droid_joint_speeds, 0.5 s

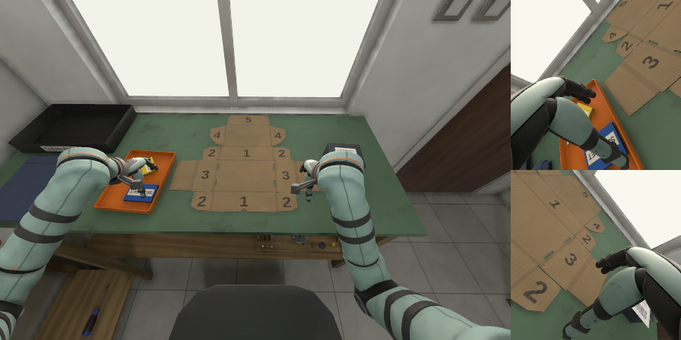R joints 24 8 -14 128 49 -136 72, 443 -147 886, -1 -1 -100, 100 0 -1, 81, tips 13 -10 103, 18 89 104, 3 90 105. L joints 15 48 -3 123 68 -101 61, 457 323 878, -1 0 -100, -100 0 1, 81, tips 13 10 103, 18 -89 104, 3 -90 105. Torso joints 233. Base. Head 0 45. Camera 143 1 1350, 60 0 -80, 0 -100 0

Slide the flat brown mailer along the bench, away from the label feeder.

[0.10, 0.17, -0.08, 0.15, 0.24, -0.19, 0.33, 0.00, 0.000, 0.000, 0.000, 0.000, 0.000, 0.000, 0.000, 0.000, 0.000, 0.00, 0.27, -0.03, 0.14, 0.04, 0.16, 0.16, 0.00, 0.000, 0.000, 0.000, 0.000, 0.000, 0.000, 0.000, 0.000, 0.000, -0.089, 0.000, 0.000, 0.000, 0.00, 0.00]
